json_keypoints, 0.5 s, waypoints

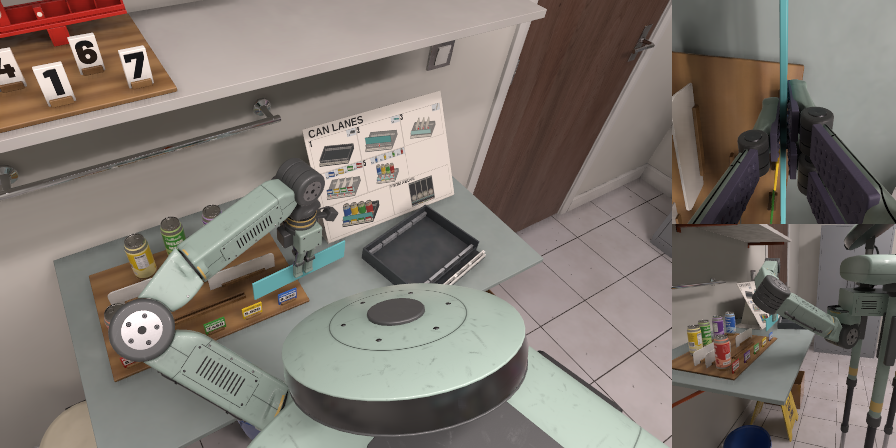R 521 -194 116, 0 0 -100, -98 19 0, 3. Base. Camera 20 252 948, 47 -51 -72, -71 -71 4
{"arm": {"points": [521.2, -194.2, 235.6, 532.8, -196.3, 115.7, 510.0, -191.8, 115.6]}, "base": [0.0, 0.0, 0.000]}

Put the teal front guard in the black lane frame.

{"arm": {"points": [417.7, -359.6, 234.8, 427.2, -361.2, 114.7, 406.9, -359.2, 114.9]}, "base": [-0.1, 0.0, 0.000]}
